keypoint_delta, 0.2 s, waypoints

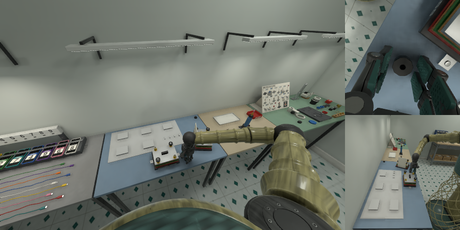R 105 804 464, 0 100 0, -57 0 82, 43. Base. Camera 829, 0 64 77, 100 0 0

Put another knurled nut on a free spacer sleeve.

R500500500487500519513500481 B500500500
